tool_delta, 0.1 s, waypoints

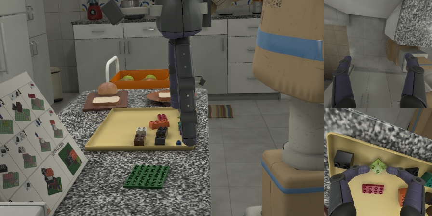R 59 464 1587, 0 100 0, 17 0 -99, 35, tips 0 -26 130, 0 26 130. L 18 149 522, 0 100 0, -6 0 100, 126, tips 0 75 146, 0 -74 147. Base. Camera 473, -1 26 97, 100 4 0

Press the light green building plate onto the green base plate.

R500500500500500499492t500507500i500495500 L500500500500500500500 B500501500
